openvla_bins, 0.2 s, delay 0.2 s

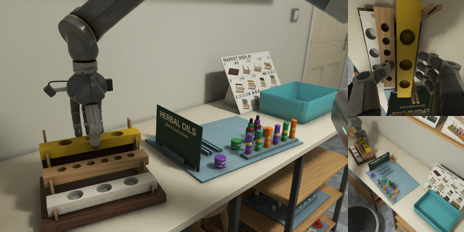R -227 51 782, -2 93 38, -43 -35 83, 56, tips 0 -41 175, 30 39 178, 0 39 178, -30 39 178. Base. Camera 475, 0 -94 -34

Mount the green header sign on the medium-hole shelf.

134 117 129 132 142 135 96 128 128 128 128 128 128 128 128 128 128 128 128 128 128 128
